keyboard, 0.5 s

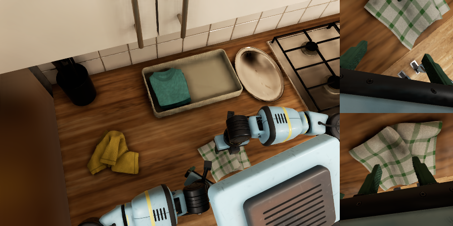R 221 980 303, 1 100 -1, 97 0 23, 60. L 140 977 190, 28 85 44, 84 0 -54, 108. Base. Camera 1944, 0 91 42, 100 -1 0

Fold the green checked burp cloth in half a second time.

R> d7 r3 w2 k1 q2 j4 x4
